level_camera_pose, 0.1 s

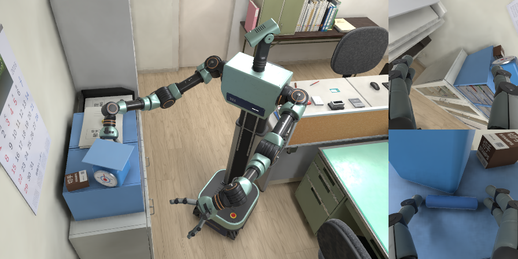R -356 1120 895, 4 57 -82, -99 -10 -11, 106, tips 0 -62 146, 12 61 147, -12 61 147. L 12 1063 556, -84 53 -15, -50 -63 59, 126, tips 0 75 145, 12 -74 147, -12 -74 147. Camera 1390, 4 71 70, 100 -6 0
R411780474504557418401490489106t500500500i500500500m500500500 L503766389416553485450437559126t500500500i500500500m500500500

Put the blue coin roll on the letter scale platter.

R411780474504557418401490489097t500506500i500494500m500494500
